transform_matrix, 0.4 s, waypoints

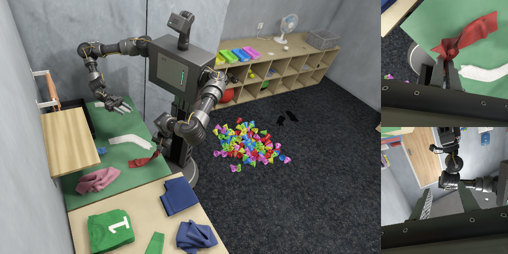R 391 -113 1101, 0 100 0, -100 0 0, 49. L 356 122 904, 2 -13 -99, 20 -97 13, 6. Base. Camera 1138 690 2058, -65 -32 -69, -56 81 15
right matrix: 0.000 -1.000 0.002 0.391 -0.001 0.002 1.000 -0.113 -1.000 0.000 -0.001 1.101; gripper: 0.049
left matrix: 0.979 0.204 0.023 0.356 0.205 -0.970 -0.129 0.122 -0.004 0.131 -0.991 0.904; gripper: 0.006
base: 0.000 0.000 0.000

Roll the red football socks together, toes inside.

right matrix: 0.000 -1.000 0.002 0.391 -0.001 0.002 1.000 -0.113 -1.000 0.000 -0.001 1.141
left matrix: 0.978 0.205 0.025 0.356 0.207 -0.972 -0.114 0.122 0.001 0.117 -0.993 0.944; gripper: 0.000
base: 0.000 0.000 0.001
